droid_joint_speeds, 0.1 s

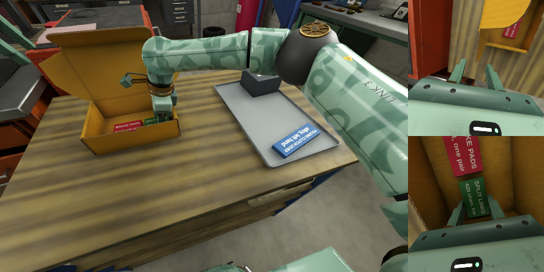R joints 115 9 -104 72 127 -81 -8, 612 19 20, 6 22 -97, 100 2 7, 49. L joints 119 32 -69 54 132 -126 -23, 693 272 234, 24 -21 -95, -97 -1 -24, 45. Torso joints 172. Base. Head -16 50. Camera 220 -21 378, 62 -18 -77, -27 -96 0

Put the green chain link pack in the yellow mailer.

[0.00, 0.00, 0.00, -0.01, 0.01, -0.01, 0.00, 0.42, 0.00, 0.00, 0.00, 0.00, 0.00, 0.00, 0.00, 0.59, 0.000, 0.000, 0.000, 0.00, 0.00, 0.00]
